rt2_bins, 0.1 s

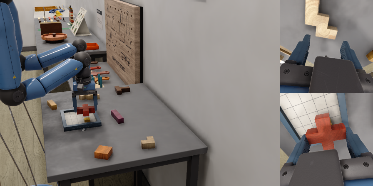R 360 -77 77, 0 0 -100, 99 -11 0, 79. L 391 233 71, 0 0 -100, -85 -53 0, 69. Base. Camera 192 -1384 653, 29 89 -36, 95 -31 0

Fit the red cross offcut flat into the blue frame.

0 125 130 129 128 128 132 66 128 128 128 128 128 128 68 128 128 128
